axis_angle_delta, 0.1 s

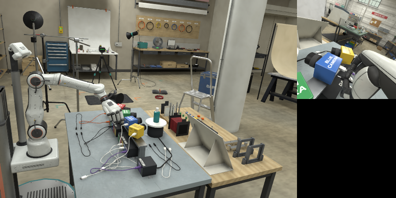R 604 -166 154, 29 -12 -95, 21 -96 19, 0, tips 25 53 155, 26 78 157, 9 64 88, -14 62 79, -31 60 72. Base. Camera 190 -1573 836, 38 87 -31, 92 -38 8

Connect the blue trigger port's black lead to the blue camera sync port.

position: 1.0 0.3 0.1; rotation: -0.13 -0.98 0.16 0.4; gripper: 0.0; thumb: 0.2 1.1 -0.5; index: 0.2 -1.2 -0.7; middle: 0.0 0.0 0.0; ring: 0.0 0.0 0.0; little: 0.1 0.0 0.0
base: 0.0 0.0 0.0
